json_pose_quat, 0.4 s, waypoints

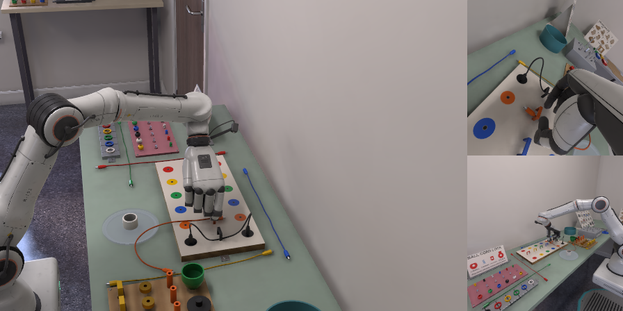R 610 134 51, -4 0 -100, -1 -100 0, 9, tips 24 45 155, 25 89 157, 9 62 106, -14 57 94, -31 55 85. Base. Camera 306 -1035 1002, 25 81 -53, 96 -28 4
{"arm": {"position": [0.610, 0.134, 0.051], "rotation": [0.001, 1.000, -0.006, -0.018], "gripper": 0.009, "thumb": [0.024, 0.045, 0.155], "index": [0.025, 0.089, 0.157], "middle": [0.009, 0.062, 0.106], "ring": [-0.014, 0.057, 0.094], "little": [-0.031, 0.055, 0.085]}, "base": [0.000, 0.000, 0.000]}

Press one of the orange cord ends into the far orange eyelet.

{"arm": {"position": [0.636, 0.142, 0.051], "rotation": [-0.001, 0.998, -0.006, -0.067], "thumb": [0.024, 0.044, 0.155], "middle": [0.009, 0.062, 0.105], "ring": [-0.014, 0.058, 0.093], "little": [-0.030, 0.055, 0.084]}}
